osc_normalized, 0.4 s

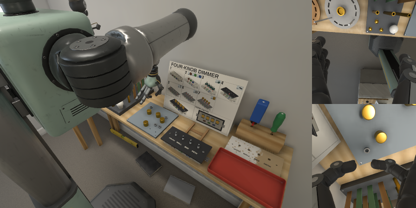R 513 50 97, -4 2 -100, -95 31 4, 23, tips 0 -22 129, 23 97 134, 0 19 130, -23 103 129. L 389 388 349, 0 0 -100, 0 -100 0, 126, tips 0 76 145, 23 -74 147, 0 -74 147, -23 -74 147. Base. Camera -64 -496 654, 58 54 -61, 64 -77 -6

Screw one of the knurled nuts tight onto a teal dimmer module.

[-0.001, 0.126, -0.363, -0.011, 0.014, 0.189, 0.63, 0.000, 0.000, 0.000, 0.000, 0.008, -0.009, 0.000, 0.000, 0.000, 0.000, 0.000, 0.000, -0.001, 0.003, 0.000, 0.000, 0.000, 0.000, -1.00, 0.000, 0.000, 0.000, 0.000, 0.000, 0.000, 0.000, 0.000, 0.000, 0.000, 0.000, 0.000, 0.000, 0.000, 0.000]
